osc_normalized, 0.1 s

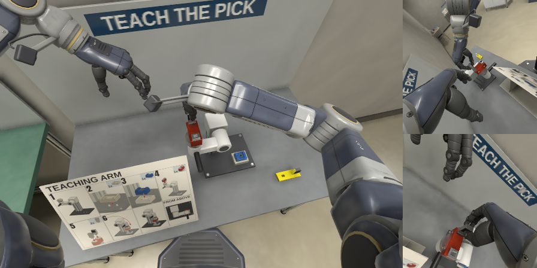R 453 31 363, 4 1 -100, 97 25 4, 9, tips 15 34 124, 24 58 125, 6 58 125, -10 43 56, -22 42 51. L 463 200 434, 0 0 -100, 0 100 0, 87, tips 15 4 125, 24 -97 126, 6 -98 125, -10 -40 66, -21 -39 60. Base. Head 0 57. Camera 106 1 790, 54 0 -84, 0 -100 0

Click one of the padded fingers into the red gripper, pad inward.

[0.000, 0.000, 0.000, 0.000, 0.000, 0.000, 0.81, -0.001, -0.014, 0.000, -0.001, 0.019, 0.000, 0.000, 0.019, 0.000, 0.000, 0.000, 0.000, 0.000, 0.000, 0.000, 0.000, 0.000, 0.000, 0.000, 0.000, 0.000, -0.81, 0.000, 0.000, 0.000, 0.000, 0.000, 0.000, 0.000, 0.000, 0.000, 0.000, 0.000, 0.000, 0.000, 0.000, 0.000, 0.000, 0.000, 0.000, 0.000, 0.000]
